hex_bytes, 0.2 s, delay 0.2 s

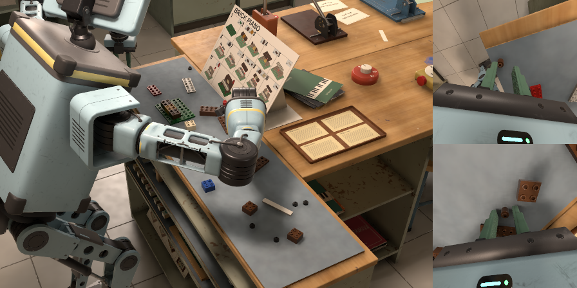R 80 1163 1386, 0 100 0, 35 0 94, 30. L -352 1130 1862, 0 100 0, 100 0 -5, 30. Base. Camera 1993, 0 63 78, 100 0 0

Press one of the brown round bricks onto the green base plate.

800800800800800800FEE800800800800800800B91800800800
